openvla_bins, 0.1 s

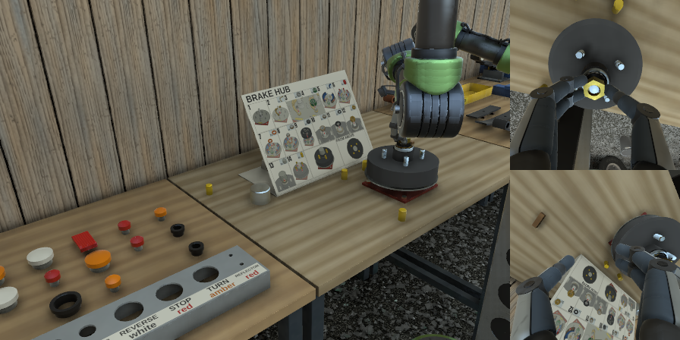R 472 -203 1355, 4 91 42, -2 42 -91, 59, tips 0 -39 145, 12 38 146, -12 37 146. L 409 -95 1244, 3 91 42, 68 -33 65, 24, tips 0 21 145, 12 -19 146, -12 -21 147. Base. Camera 618, -5 -90 -43

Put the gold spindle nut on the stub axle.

128 128 128 128 128 128 121 128 128 128 128 128 128 128 128 128 128 129 128 128 128 128 17 128 127 128 128 128 128 128 128 128 128 128 128
